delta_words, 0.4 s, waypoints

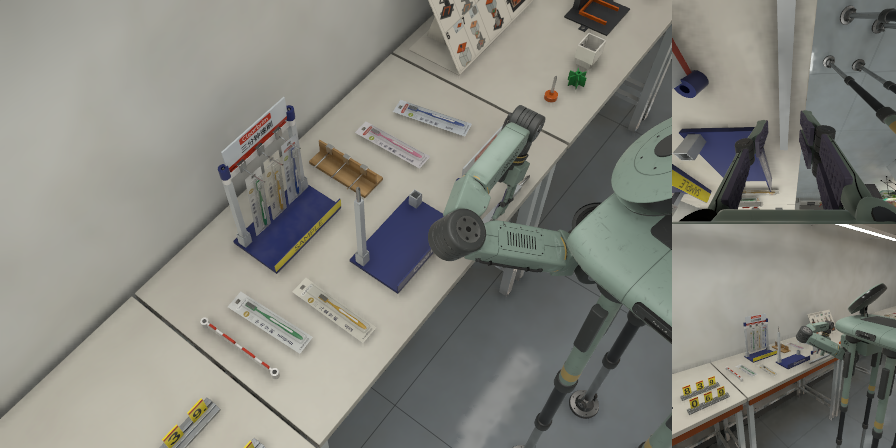R 298 1543 1084, -25 93 -28, 74 0 -67, 40. Base. Camera 1611, -5 83 56, 100 6 0

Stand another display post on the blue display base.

R left 5 down 42 near 7 tipaway 0
